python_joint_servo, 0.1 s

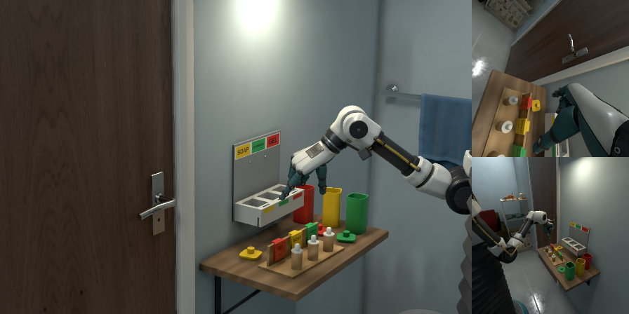R joints 15 7 111 10 -84 -33, 508 -271 194, 17 -30 -94, 87 49 0, 71, tips 15 -12 123, 15 105 124, 6 44 74, -10 40 66, -21 39 60. Torso joints 452. Base. Camera 523 1442 753, 9 -96 -26, -100 -9 1
arm.servo_j([0.257, 0.126, 1.933, 0.172, -1.464, -0.573])
arm.gripper.move(0.071)
arm.move_thumb(0.015, -0.012, 0.123)
arm.move_index(0.015, 0.105, 0.124)
arm.move_middle(0.006, 0.044, 0.074)
arm.move_ring(-0.010, 0.040, 0.066)
arm.move_little(-0.021, 0.039, 0.060)
torso.move(0.452)
base.move(0.000, 0.000, 0.000)

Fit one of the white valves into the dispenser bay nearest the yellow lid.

arm.servo_j([0.233, 0.125, 1.901, 0.240, -1.412, -0.672])
arm.gripper.move(0.053)
arm.move_thumb(0.015, 0.002, 0.125)
arm.move_index(0.015, 0.092, 0.126)
arm.move_middle(0.006, 0.043, 0.075)
